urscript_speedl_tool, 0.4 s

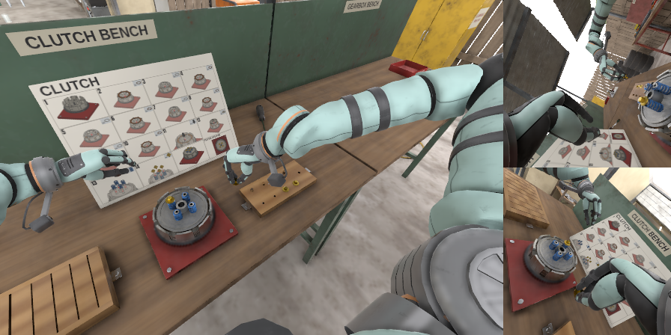R -19 389 344, -9 100 4, -92 -10 39, 1, tips 12 31 104, 21 45 106, 5 46 104. L -260 356 338, 42 70 58, -71 65 -27, 5, tips 13 -27 105, 13 -52 106, 6 -37 62. Base. Head -29 41. Camera 551, 3 71 70, 100 -5 0

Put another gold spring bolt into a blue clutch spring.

speedl(in_tool([0.164, 0.141, 0.002, 0.00, 0.00, 0.00]), a=5) # right
rq_move(255) # right
set_thumb([0.000, 0.000, 0.000]) # right
set_index([0.000, 0.000, 0.000]) # right
set_middle([0.000, 0.000, 0.000]) # right
speedl(in_tool([0.000, 0.001, 0.000, 0.00, 0.00, 0.00]), a=5) # left
rq_move(239) # left
set_thumb([0.000, 0.000, 0.000]) # left
set_index([0.000, 0.000, 0.000]) # left
set_middle([0.000, 0.000, 0.000]) # left
set_base([0.000, 0.000, 0.000])
set_head([0.00, 0.00])
